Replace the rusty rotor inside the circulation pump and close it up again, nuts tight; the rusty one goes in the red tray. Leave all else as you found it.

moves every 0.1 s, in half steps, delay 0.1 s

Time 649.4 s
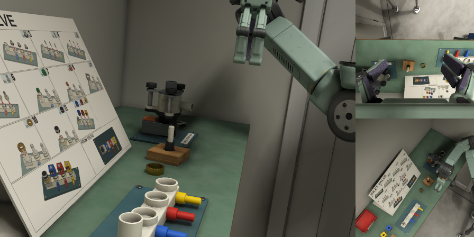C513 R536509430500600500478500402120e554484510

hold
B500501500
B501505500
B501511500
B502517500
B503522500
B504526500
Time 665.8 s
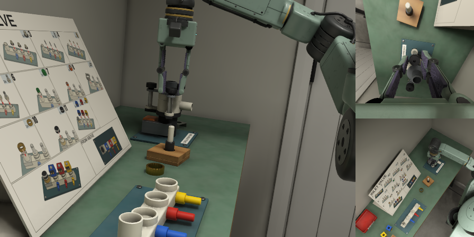C513 R503529476500600500403500525031e589495467

R498500500500436500500
R500500500500394500500e495514507
R498500500500384500500e497508505
R498500500500384500500e500500500
R498500500500386500496e500500500
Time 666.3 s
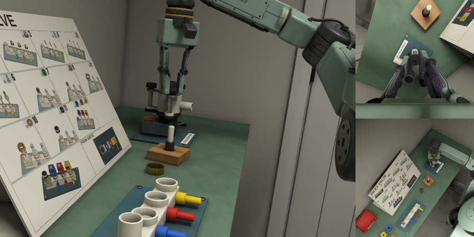C513 R503529476500600500415500447025e588499469

R498500498500386500500
R498500498500400500510
R498500498500476500507
R498500498500560500500
R500500500500604500500e512466486
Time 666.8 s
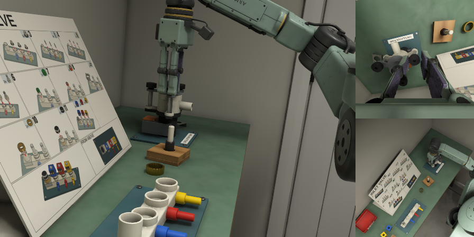C513 R503529476500600500443500418032e587500469

R502500502500614500500
R502500500500614500500e509476489
R500500500500616502500e503492495
R500500500500614502500e502502500
R500498500500600500490e499508504
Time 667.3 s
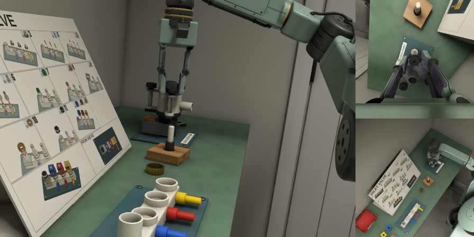C513 R503529476500600500400500508032e589495467

R500498500498522500500
R500500500500438500500
R500502500500394500500e499512504
R498502500500384500500e498502500
R498502500500384500500e500496498
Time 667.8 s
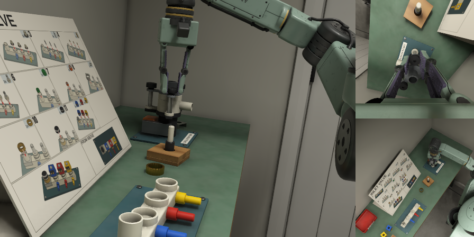C513 R503529476500600500406500465025e588498468

R498502500500386500496e498502500
R498502500500386500500
R498502500500402500510
R498502500500476500508
R500500500500562500500
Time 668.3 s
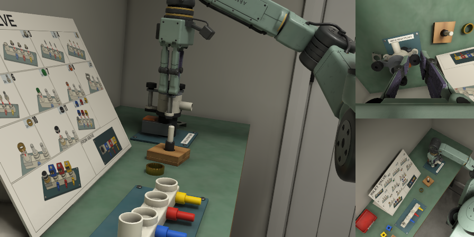C513 R503529476500600500457500410032e587501469

R500498498500604500500e512464486
R500500500500612500500
R500500500500614500500e507476489
R500500500500614500500e503494495
R500500500500616500500e502502500
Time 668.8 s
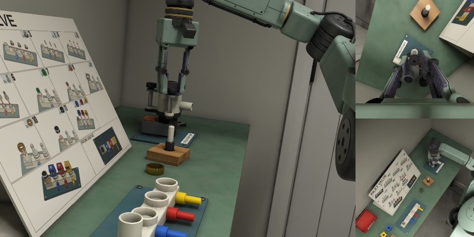C513 R503529476500600500401500487032e589495467

R500500500500600500489e500504502
R500500500500520500500
R500500500500438500500
R500500500500394500500e495520509
R498500500500384500500e499510504
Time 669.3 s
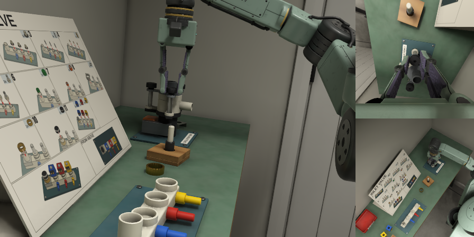C513 R503529476500600500401500486025e588498468

R498500500500384500500e502500500
R498500500500384500496e502500500
R498500500500384500500
R498500500500398500510
R498500500498476500507e498502500
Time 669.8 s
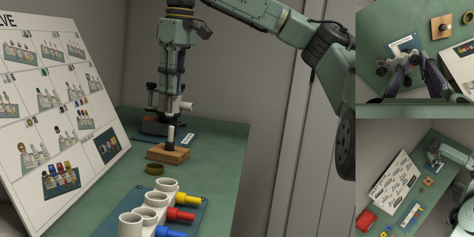C513 R503529476500600501458500409025e587501470

R498500498498560500500
R500500500500604500500
R500500500500614500500
R502500500500614500500e507484493
R500500500500612500500e504498499
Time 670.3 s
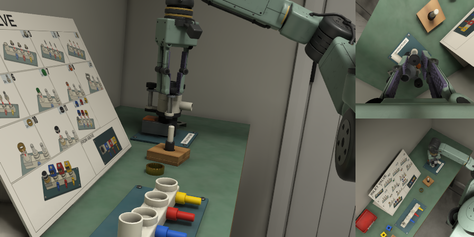C513 R503529476500600500405500468032e588495467

R500500500500612502500e500504502
R500500500500598500490e500502500
R500500500500522500500
R500500500500440500500
R500500500500396500500e495514507
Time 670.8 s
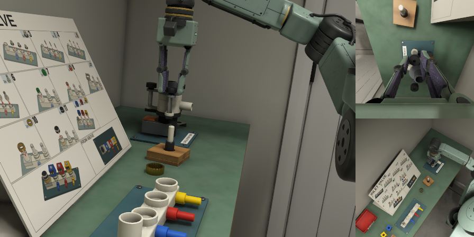C513 R503529476500600500400500507025e588498468

R498500500500384500500e498506502
R498500500500386500500e498506502
R498500500500384500496e500500500
R498500500500388500500
R498500500500400500510
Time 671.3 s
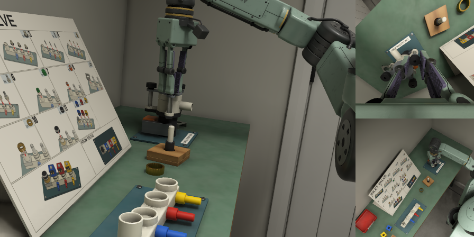C513 R503529476500600500444500417024e587499469

R498500500500478502507
R500500500500560500500e509478491
R502500500500604500500
R500500500500616500500e509474489
R500500500500614500500e505486493
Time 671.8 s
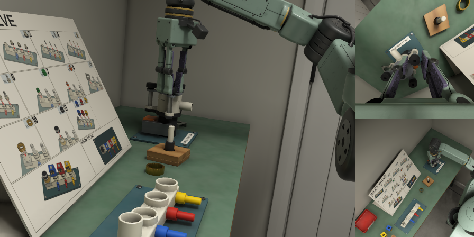C513 R503529476500600500414500448032e588496467

R500500500500614500500e502496498
R500500500500614500500e502496498
R500500500500598502490e502500500
R500500500500524500500
R500500500500438500500
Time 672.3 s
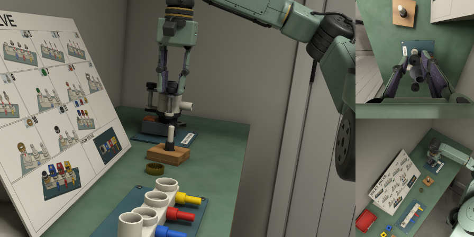C513 R503529476500600500403500523026e589496467

R498500500500394500500e491526511
R498500500500388500500e498506502
R498500500500384500496e500500500
R498500500500384500500e502494498
R498500500500384500500
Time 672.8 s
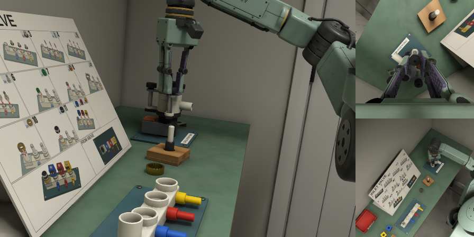C513 R503529476500600500428500431024e588498468

R498500500500394500500
R498500498500430500500
hold
hold
hold
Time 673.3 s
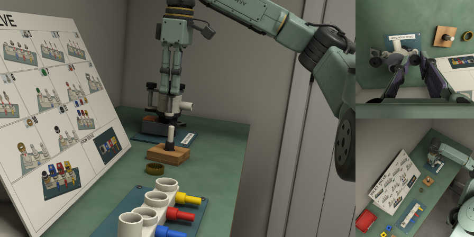C513 R503529476500600500471500404024e587502470

R498500498500544500510e507482493
R498500498500590500508
R500500500500614500500
R500500500500612502500
R500500502500614502500e505488493
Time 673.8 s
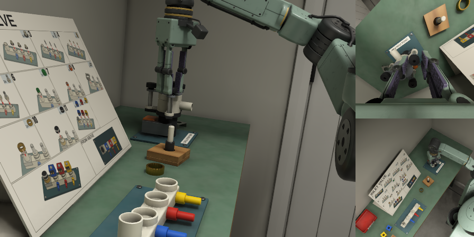C513 R503529476500600500415500448033e588495467

R500500500498614500500e500502500
R500500500498612500500e498504502
R500498500500598500489
R500500500500522500500
R500500500500438500500
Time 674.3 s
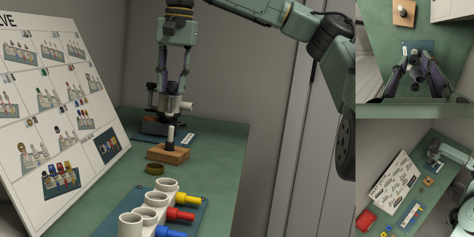C513 R503529476500600500403500523027e589495467

R500500500500396500500
R498500500500386500500e497512505
R498500500500384500500
R498500500500384502496e502498500
R498500500500384502500e502498500
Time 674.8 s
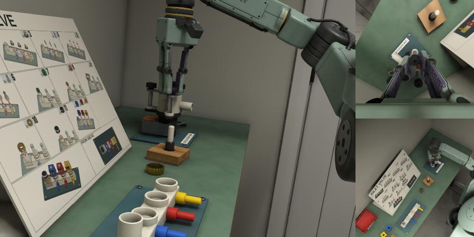C513 R503529476500600500428500431024e587499469

R498500500500400500510
R498500500500476500508
R500500500500562502500
R502500500500606502500
R500500500500612500500
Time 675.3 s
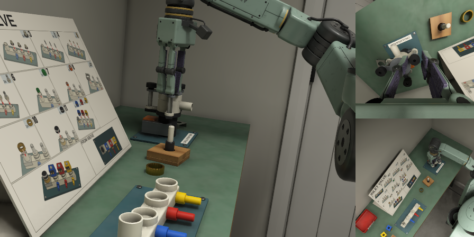C513 R503529476499600500426500433033e588497468

R498500500500612500500e501486494
R500500500500616500500e500498500
R500500500500612500500e500504502
R500500500500598500489e498506502
R500500500500520500500
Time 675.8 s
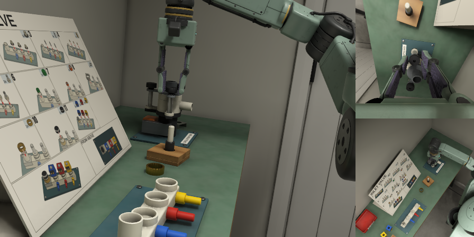C513 R503529476500600500403500525032e588495467

R500500500500436500500
R500500498500394500500e497514506
R498500500500386500500e499510504
R498500500500386500500e502496498
R498500500500384500496e500502500
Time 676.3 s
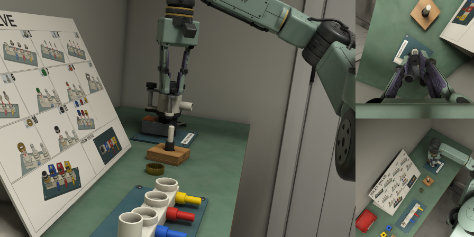C513 R503529476500600500415500448025e588498468

R498500500500384500500
R498500498500398500510
R498500498500478500507
R498500498500560500500e507476491
R500500500500606500500
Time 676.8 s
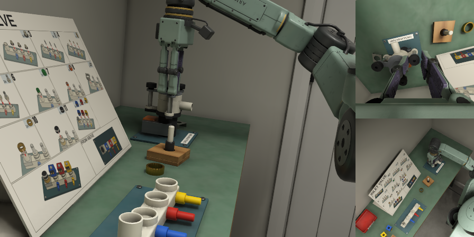C513 R503529476500600500442500418032e587500469

R502500502500614500500
R502500502498614502500e509482491
R500498500500614502500e504494497
R500500500500612500500e500500500
R500500500500600500490e498504502
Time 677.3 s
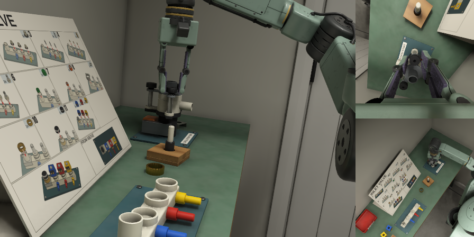C513 R503529476500600500400500508032e589495467

R500500500500522500500
R500500500500438500500
R500502500500396500500e497510505
R498502500500384500500
R498502500500386500500e498504502
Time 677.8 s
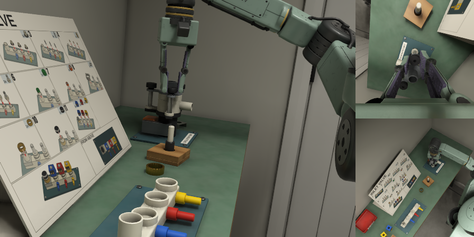C513 R503529476500600500406500466025e588499468

R498502500500386500496e500500500
R498502500500384500500
R498502500500400500510
R498502500500480500507
R500500498500562500500e507478491
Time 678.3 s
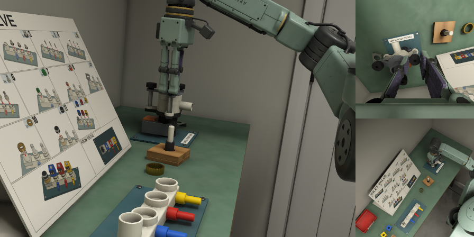C513 R503529476500600500457500410032e587501470

R500498498500604500500
R502500500500614500500
R500500502500614500500e507478491
R500500500500616500500e503490495
R500500500500612502500e502500500
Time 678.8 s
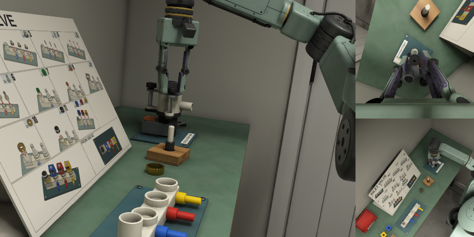C513 R503529476500600500401500487032e588495467

R500500500500600502490e500506502
R500498500500524500500
R500500500500438500500
R498500500500394500500e497514506
R498500500500384500500e497508505
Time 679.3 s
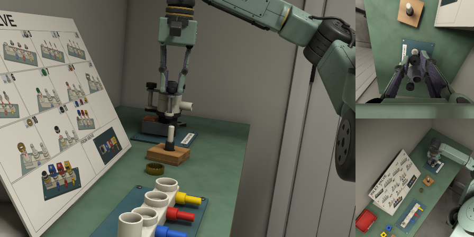C513 R503529476500600500401500486025e588498468

R498500500500384500496e498500500
R498500500500382500500e498502500
R498500500500386500500
R498500500500400500510
R498500500500474500507
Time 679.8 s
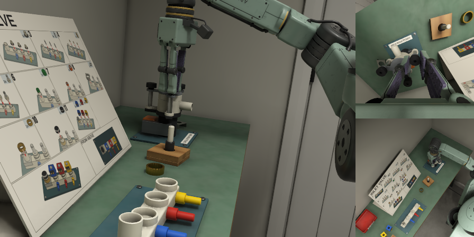C513 R503528476500600500458500409025e587501469

R498502498500560500500e507478491
R500500500500604500500
R500500500500614500500
R500500500498612500500e505486493
R500500500498614502500e502500500
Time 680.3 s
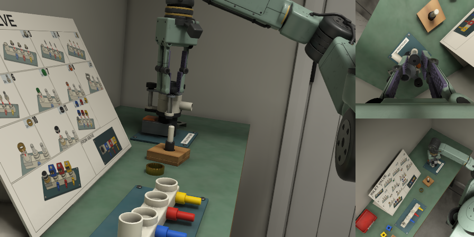C513 R503529476500600500406500467032e588495467

R500500500500614502500e502498500
R500500500500598500490e500500500
R500500500500520500500
R500500500500438500500
R500500500500396500500e495518509
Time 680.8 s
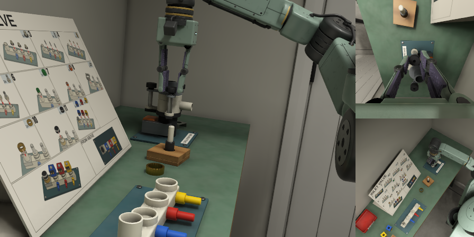C513 R503529476500600500400500507025e588498468

R498500500500384500500e496504503
R498500500500386500500e500496498
R498500500500384500496e500500500
R498500500500384500500
R498500500500392500500
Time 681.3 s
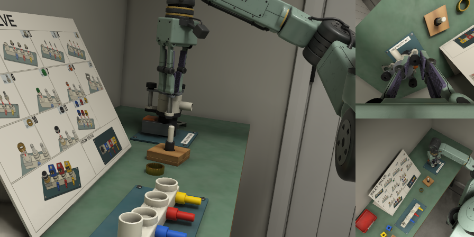C513 R503529476500600500444500417024e587499469

R498500500500432500500
R498500500500474500500
hold
hold
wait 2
R498500498500546502510
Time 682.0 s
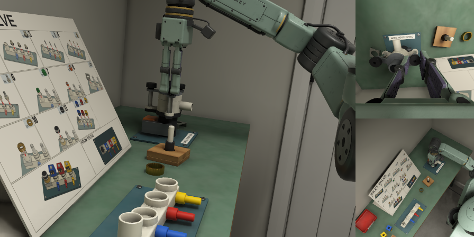C513 R503529476500600500471500404024e586502470

R498500498500592502508e512468486
R498500500500612500500
R498500500500614500500
R498500500500614500500e505484493
R498500500500614500500e500498500
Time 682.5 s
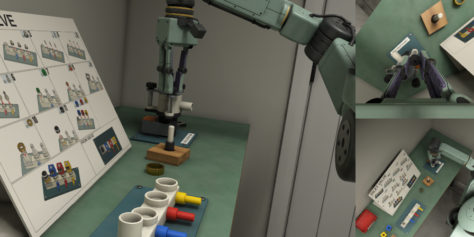C513 R503529476500600500410500457026e589495467

R500500500500614500500e500502502
R500500500500598500489e502500500
R500500500500522500500
R500500500500438500500
R498500500500394502500e495520509
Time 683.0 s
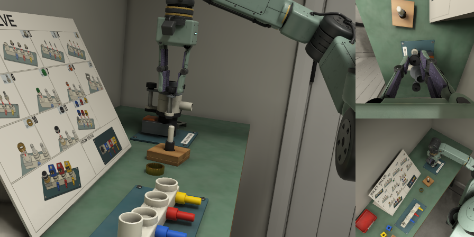C513 R503529476500600500401500516025e588497468

R498500500500384502500e498506502
R498500500500382500496e498506502
R498498500500384500500e500500500
R498500500500382502500
R498500500500398502510
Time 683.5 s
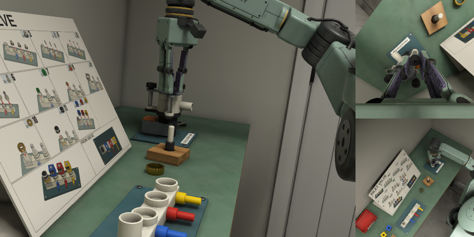C513 R503529476500600500434500425024e587499469

R498500500500474500507e498502500
R498500498500560500500
R500498500500602500500
R500498500500610502500
R500500500500614502500e505488495
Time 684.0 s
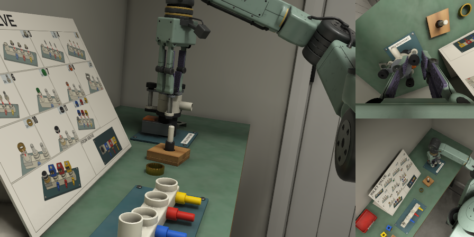C513 R503528476500600500420500439032e588495467

R500500500500616500500e502498500
R500500500500612500500e500500500
R500500500500600500490e502498498
R500500500500522500500
R500500500500436500500
